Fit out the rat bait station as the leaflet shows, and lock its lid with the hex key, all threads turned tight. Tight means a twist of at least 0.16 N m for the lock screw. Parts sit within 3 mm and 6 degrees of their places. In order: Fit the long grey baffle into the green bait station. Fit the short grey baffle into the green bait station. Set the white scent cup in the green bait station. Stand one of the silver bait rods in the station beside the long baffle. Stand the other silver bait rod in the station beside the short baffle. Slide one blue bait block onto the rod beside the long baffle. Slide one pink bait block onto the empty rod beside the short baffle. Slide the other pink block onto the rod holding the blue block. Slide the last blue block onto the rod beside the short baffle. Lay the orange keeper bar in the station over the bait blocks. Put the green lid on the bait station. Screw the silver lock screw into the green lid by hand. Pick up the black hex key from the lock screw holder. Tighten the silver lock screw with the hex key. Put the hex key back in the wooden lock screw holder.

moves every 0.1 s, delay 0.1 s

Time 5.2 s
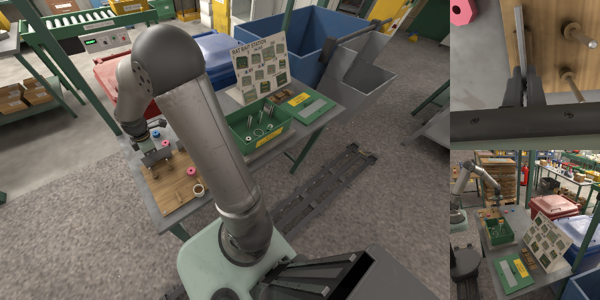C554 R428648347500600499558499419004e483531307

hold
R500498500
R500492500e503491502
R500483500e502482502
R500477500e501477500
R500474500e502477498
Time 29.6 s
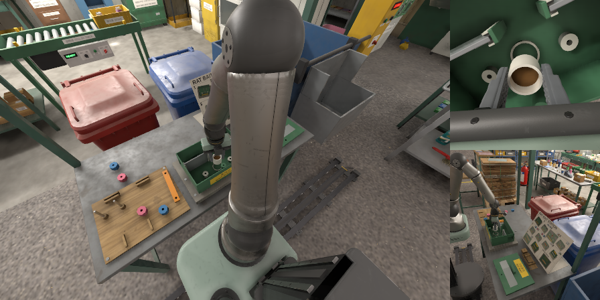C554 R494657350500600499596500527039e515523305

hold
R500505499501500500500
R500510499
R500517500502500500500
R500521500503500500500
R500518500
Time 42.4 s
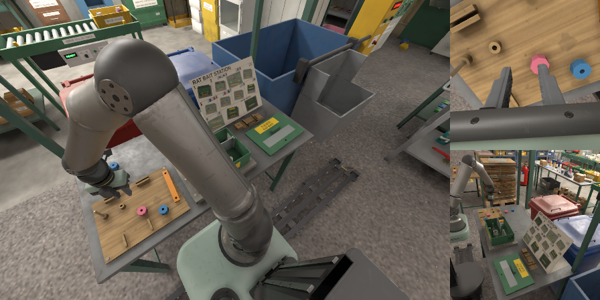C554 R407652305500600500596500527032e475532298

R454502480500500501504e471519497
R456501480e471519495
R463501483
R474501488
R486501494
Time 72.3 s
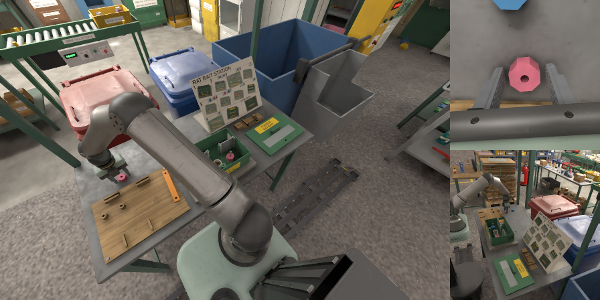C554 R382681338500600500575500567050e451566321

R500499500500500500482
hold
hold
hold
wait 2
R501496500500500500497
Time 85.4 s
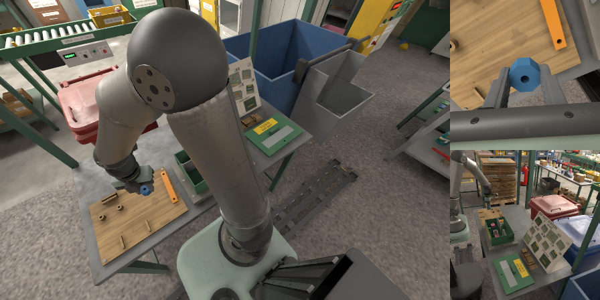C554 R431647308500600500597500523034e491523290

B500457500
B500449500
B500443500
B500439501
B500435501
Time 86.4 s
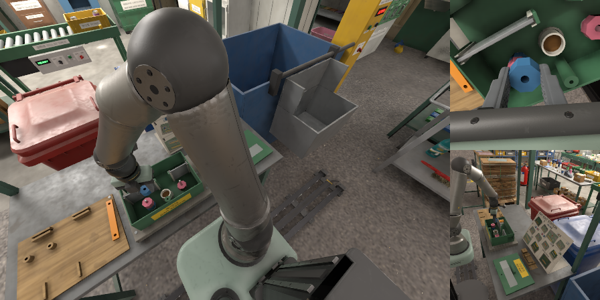C554 R431647308500600500597500523034e489523289

B500448500
B500455501
B500463501
B500472500
B500482500
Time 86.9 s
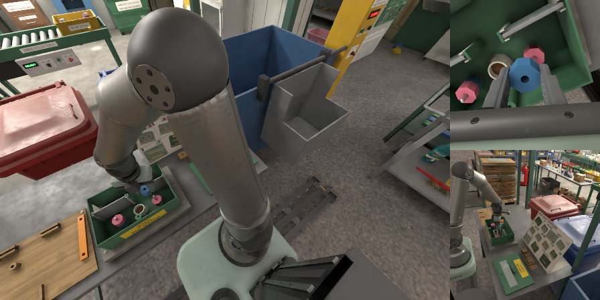C554 R431647308499600500597500523034e490523289

B500492500
hold
hold
R500503497 B500500500
R501507493
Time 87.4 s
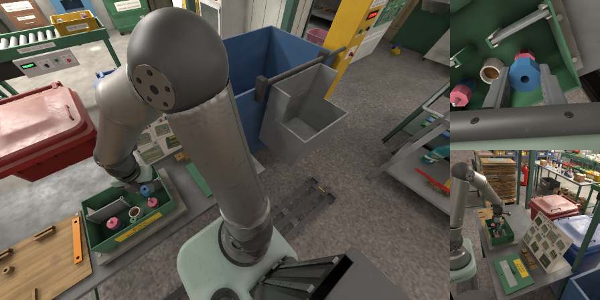C554 R431647308500600500597500523034e492523290

R500511490
R500513490
R501512493500501500500
R500510496
R500511499
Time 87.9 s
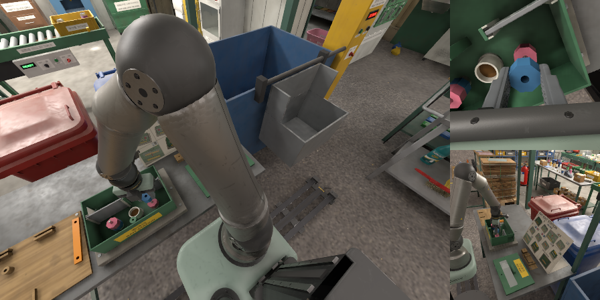C554 R431653304500600500598500522034e488524291

R500515500
R500519500
R500520500
R500515500
R500508500
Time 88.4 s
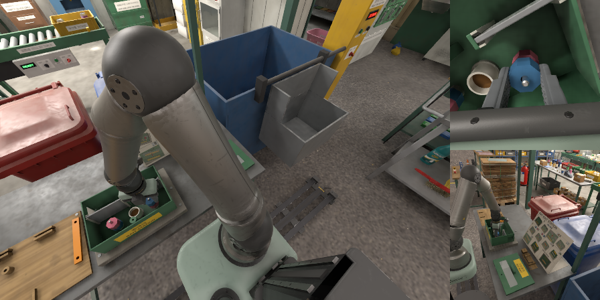C554 R431662304500600500598500522034e482528294

R500503500
hold
hold
hold
R500502500500500500515
hold
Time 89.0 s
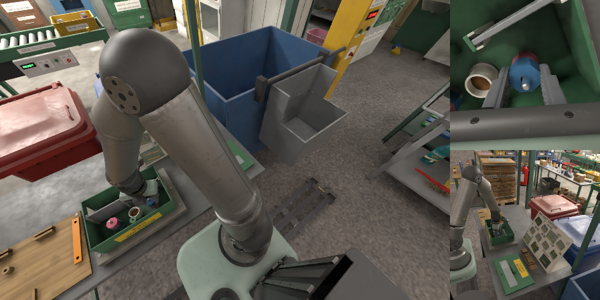C554 R431663304500600500598500522034e480528295

hold
hold
R500496500
R500490500
R498482499
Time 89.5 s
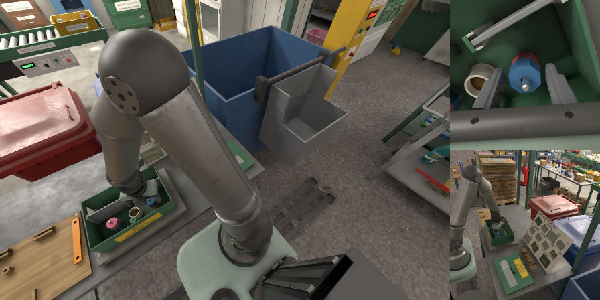C554 R431663304500600500598500522049e480528295

R494475497501499500500
R485476492500498500500
R473483486500496500500
R463491481500494500500
R457496477500494500500
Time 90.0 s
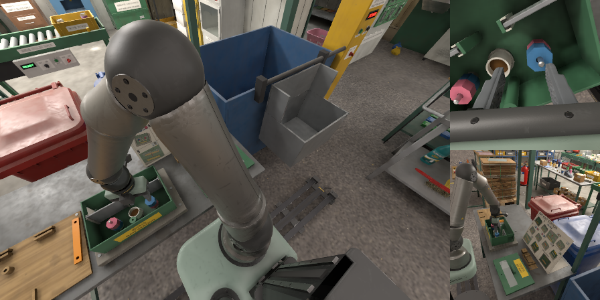C554 R424652300500600501597500525049e484526291

R454499476500494500500
R453499476500494500500
R453499476500493500500
R454499476500493501500
R454500475500494501500e470520498
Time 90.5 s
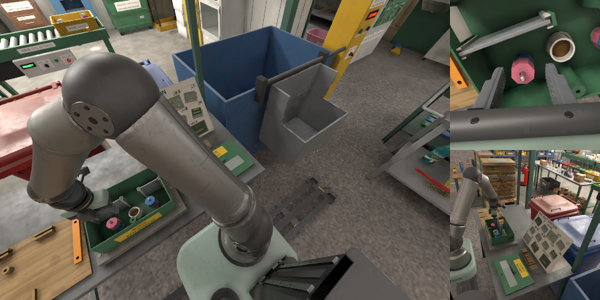C554 R400650287500600501593499537049e468533290

R454500475500494500500
R456505477500494500497
R460513479500494501500
R467523483500495501497
R473532487500496501500
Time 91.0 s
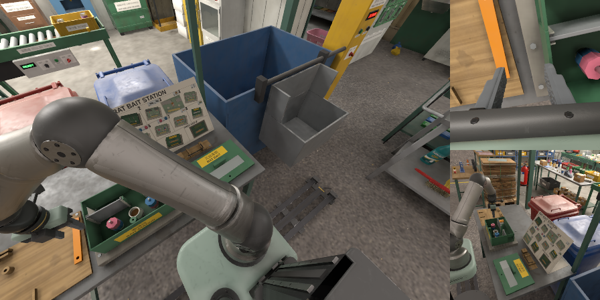C554 R375653274500600501588500548046e451547287

R481532490500497501500
R488524493
R493514497
R497505499
hold
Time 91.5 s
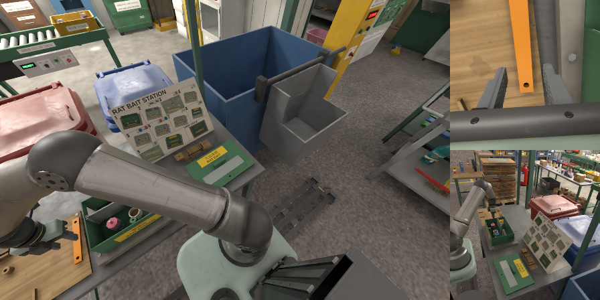C554 R366667269500600501586500551044e441559284

R500499500500499500500
R500500500
hold
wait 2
R501500500
hold
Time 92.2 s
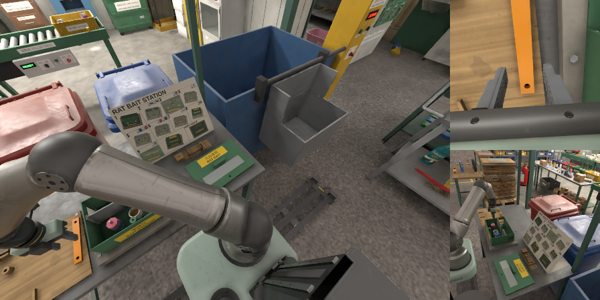C554 R366667269499600501585500552044e440559284

R501500501
hold
hold
R499505500
R499510500500501500500
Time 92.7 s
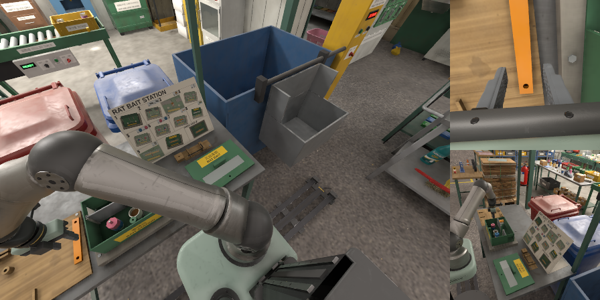C554 R366667269499600501585500552044e441559284

R499517500499501500500
R499521500
R499521501
R500517500500501500500
R501512500
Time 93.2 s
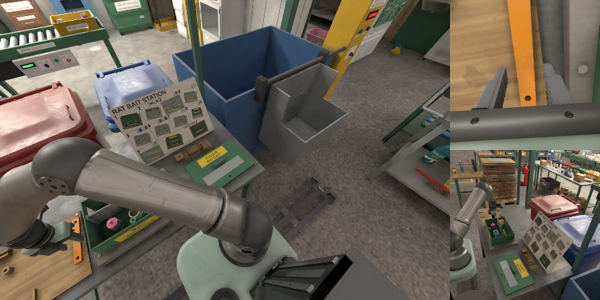C554 R366676269499600500586500551044e437564284

R500508500
R500504500
hold
R500500500500500500460
R500500500500500500460
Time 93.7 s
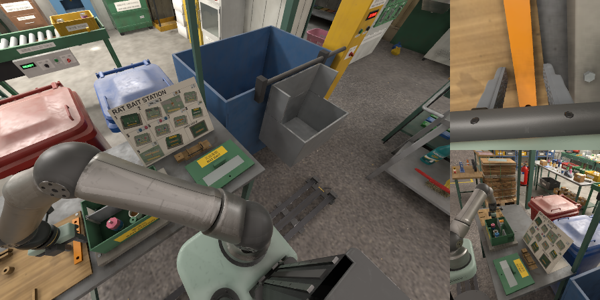C554 R366680269500600500586500551044e436566284

R500500500500500500460
R500500500500500500490
R500500500500500500490
R500500500500500500490
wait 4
R500495500
R501488500500499500500
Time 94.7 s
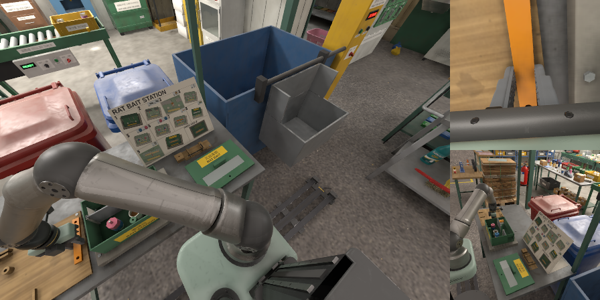C554 R366680269500600500586500551023e436566284

R504476501500497500500
R507466503500494500500e515479509
R512459507500489500500
R518457510500484499500
R524459511500480499500
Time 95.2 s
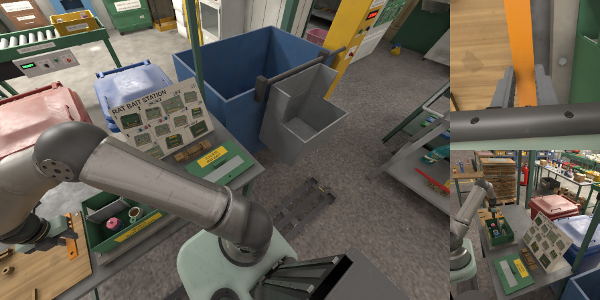C554 R370663271499600500579501562023e443557287

R529466513500476500500
R535478517500471500500
R540489520500466499500
R544496521500462499500
R546499522500461500500
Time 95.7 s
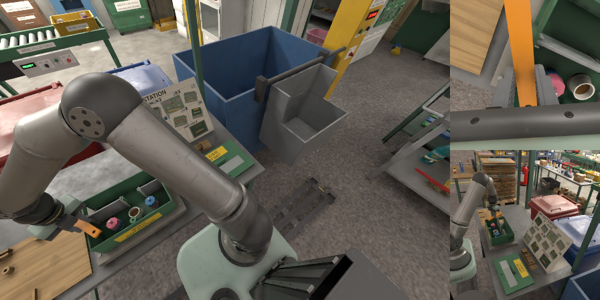C554 R389650280499600500535500594023e460541296

R546500522500461500500
R546500522501460499500
R544500522501461499500e534488516
R541500520500465500500
R531500515500474500500
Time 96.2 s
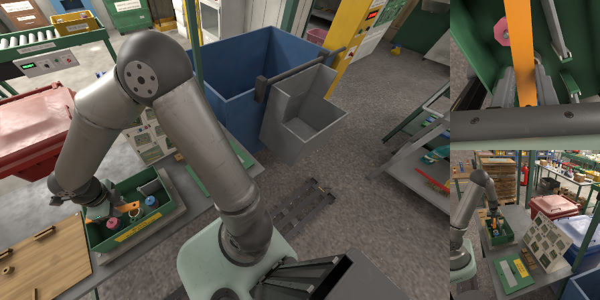C554 R414650293499600500462499593023e479532305

R520500509500483500500
R508501504500491499500
hold
R500500500
hold
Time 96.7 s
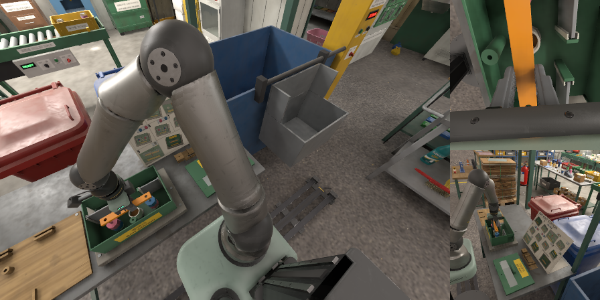C554 R421650296500600500442500582023e487530307

R500500500
R499502500
R500505500
R500507500500500501500
R500508500
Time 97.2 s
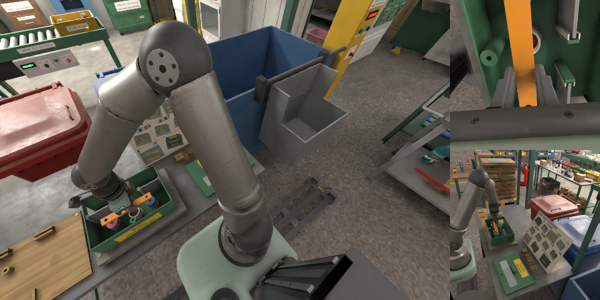C554 R421652296500600500443500582023e486530308

R500508500
R500507500
R500506500
R500506500
R500507500
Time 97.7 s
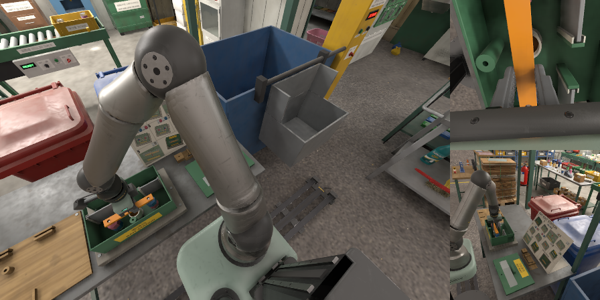C554 R421656296499600500443499582023e484532309

R500507499
R500506500
R500504500
hold
R500501500
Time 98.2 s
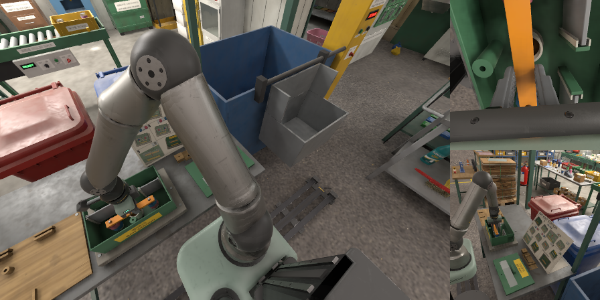C554 R421658296499600500443499582023e481533309

hold
hold
hold
R500501500500500500513
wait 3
R500496500
R500491500
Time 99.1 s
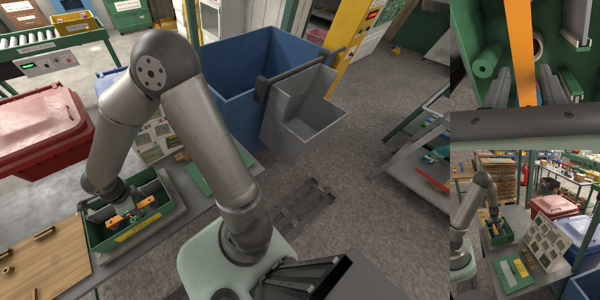C554 R421659296499600500443499582036e481533310

R504486503
R510482509
R520484516
R530491523499499500500
R536497529
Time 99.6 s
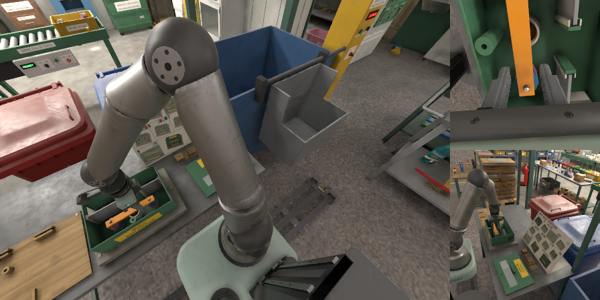C554 R426651300499600500443499582036e490529307

R538499531500499500500
R539501532
R540502532e526495499
R540504532500499499500e525497501
R539506532
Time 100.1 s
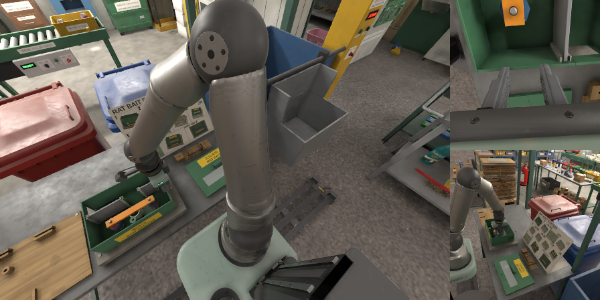C554 R447651317499600500441500581036e506524305

R539508532
R539508532500499500500
R539508531
R539509531
R539509531501499499500
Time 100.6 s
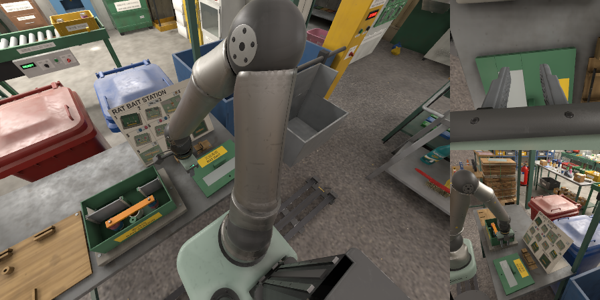C554 R468655335499600499440500580036e517524308

R539508532
R538508531
R537508529500499500500
R531507525
R521505517
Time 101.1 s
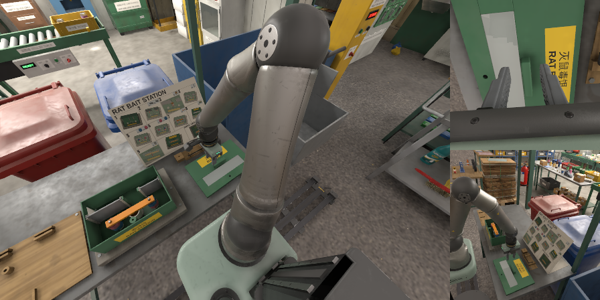C554 R490660352499600500438500579036e529528315

R511502510
R505501503
R501500500
hold
hold
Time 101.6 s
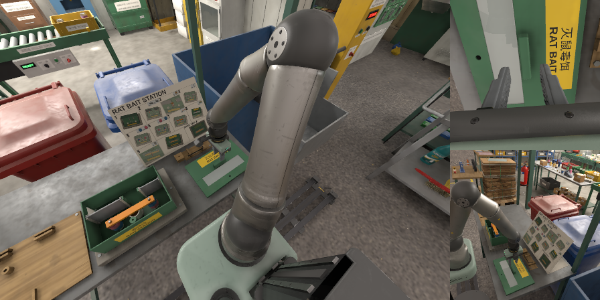C554 R496661357499600500438500578036e532530317

hold
R500505500e503503505
R501511500
R502517501
R501521501
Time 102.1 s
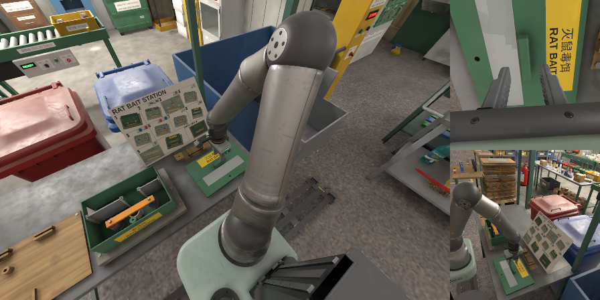C554 R496663357500600500438500579036e532531319

R501521500
R501518500
R500516500
R500515500
R500512500
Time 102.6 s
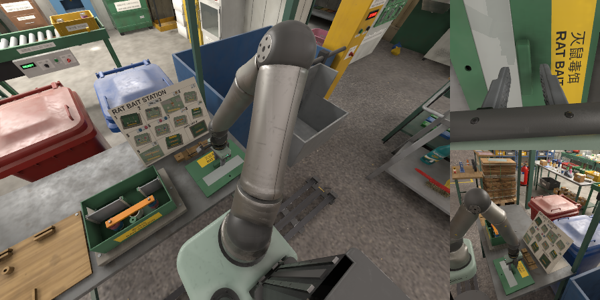C554 R496674357499600500438500579036e530536328

R500507500
R500503500
hold
hold
R500500500500501500464
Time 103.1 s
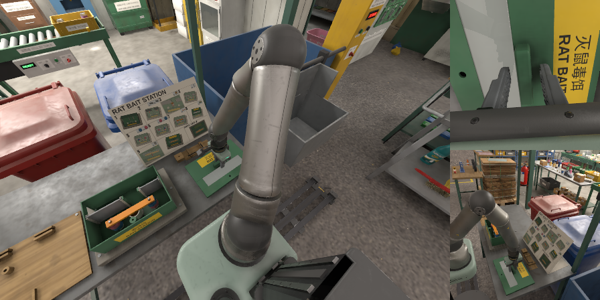C554 R496677357500600500438500578036e528538331

hold
hold
hold
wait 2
R499495499
R497489498
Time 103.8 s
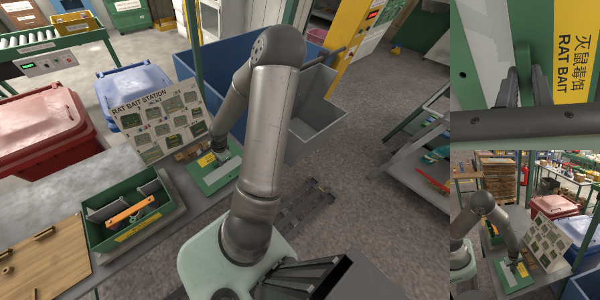C554 R496677357500600500439500579015e528538331

R492480495
R485471490
R477465485
R472463482
R471463481500500500500
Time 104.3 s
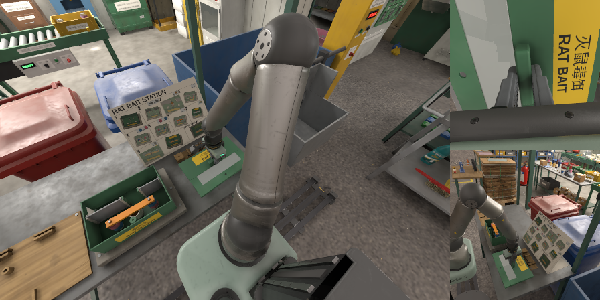C554 R490665353500600500439500579015e527531320

R470463480500501500500
R467468479
R464475478
R462485476
R459492474
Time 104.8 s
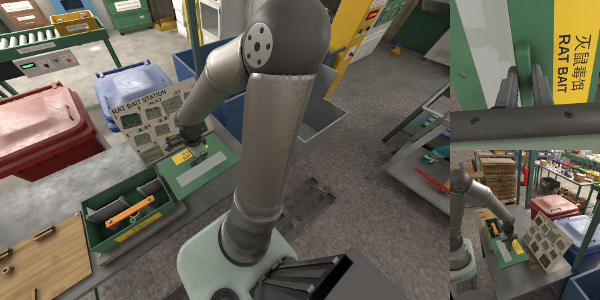C554 R472647341500600500440500580015e520522302

R457497473500501500500
R456499472e483505513
R456499472499501501500e482506515
R457499472
R457500472
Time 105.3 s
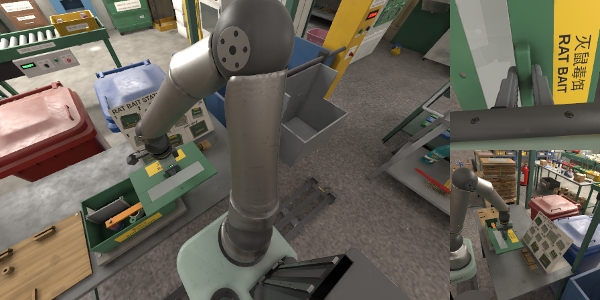C554 R449646326500600500441500581015e511524305

R457499472500500500500
R456499472500501500500
R457499472
R459499473
R462499476
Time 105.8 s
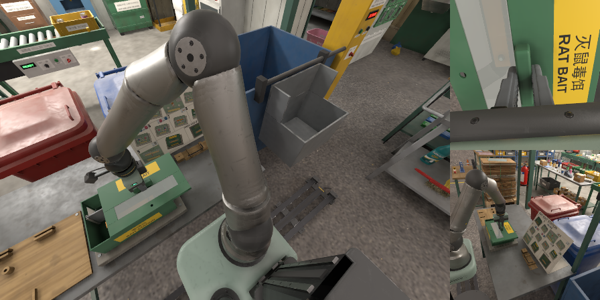C554 R425646310500600500442500581015e494529310

R471499481500501501500
R482499488
R492499494
R497499499
hold
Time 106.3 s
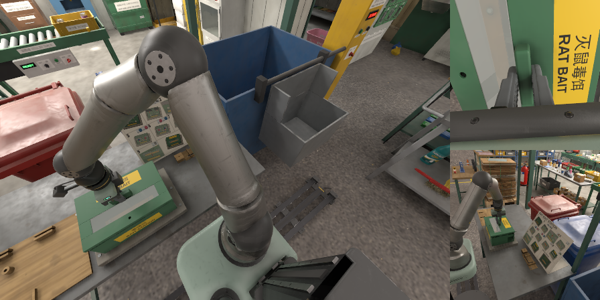C554 R412646301500600500443500582015e484533311

hold
R501502500
R501504500
R500506499
R500507499500499500500
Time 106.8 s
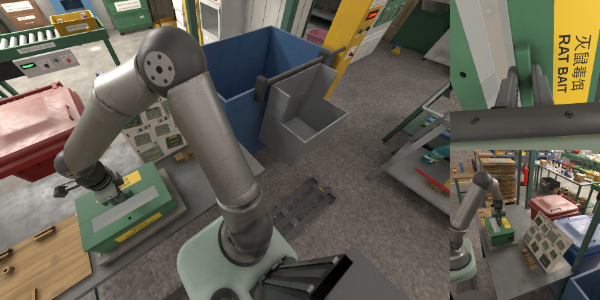C554 R412647301499600500443500582015e484533311

R500507500
R501506500
R500505500
R500504500
R500503500
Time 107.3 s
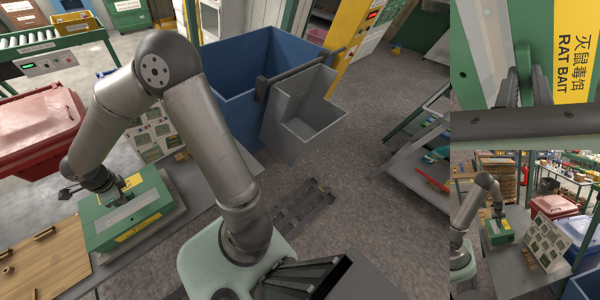C554 R412650301499600500442500581015e481534312

R500502500
hold
hold
R500502500500500500521
hold
hold
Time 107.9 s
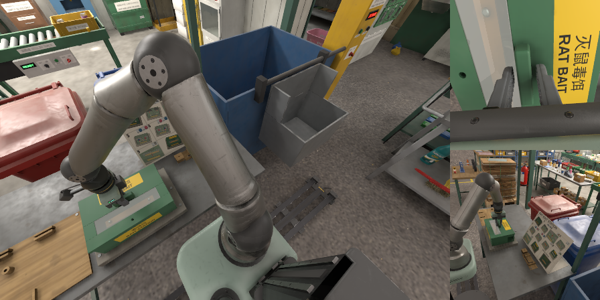C554 R412651301500600500442500581037e481535312

hold
R500497500e503500501
R500491500e507497500
R499485502500504501500e508495497
R495480506500509500500
R490482512500517500500
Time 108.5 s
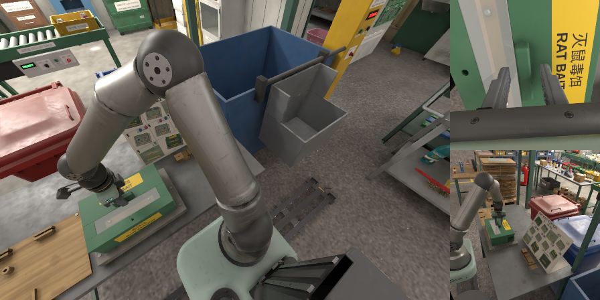C554 R411648301499600500444500583036e483534312

R484490519500527500500
R480498523500534500500
R478504526500537500500
R478508526500538500500
R477511526500538500500
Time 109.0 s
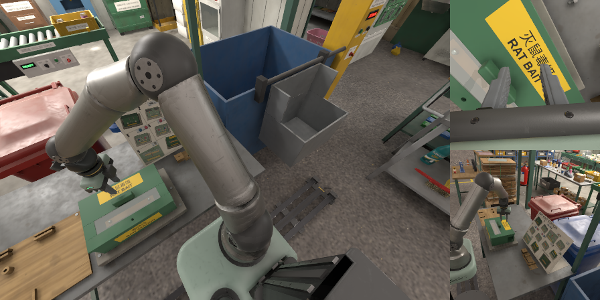C554 R403644312499600500493500600036e479535311

R477514526500538500500
R479518525500537500500
R481524524500534500500
R482532522500531500500e476525510
R483537520501529500500e476527510
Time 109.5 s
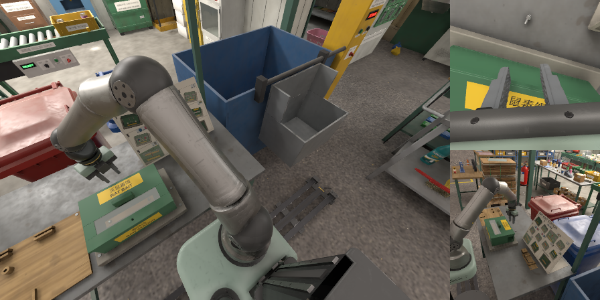C554 R391653326500600500560500580036e466545314

R484538518501526500500e476528507
R487532514500522501500e480524504
R491523510500515501500
R495513506500508501500
R498505502500503500500
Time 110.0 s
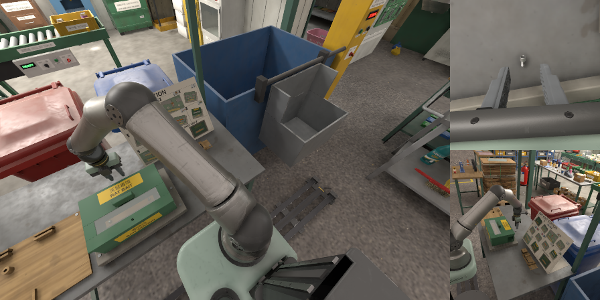C554 R383671335500600500589500547036e454559318

hold
hold
hold
R500505500500501500494
R500510500500503500485
